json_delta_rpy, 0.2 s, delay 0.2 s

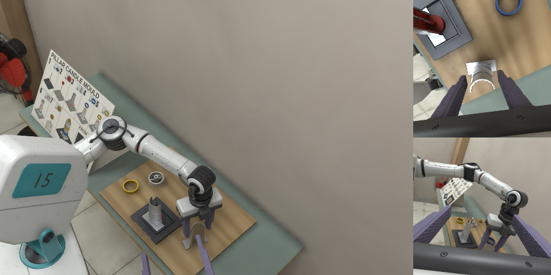R 345 -122 329, 24 97 -10, 95 -21 24, 128. L 498 18 102, 0 0 -100, 100 -7 0, 64. Camera 126 -575 1291, 36 57 -74, 88 -47 6

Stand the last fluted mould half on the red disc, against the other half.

{"left": {"position": {"x": 0.0, "y": 0.1, "z": -0.6}, "grip": 0.31}}
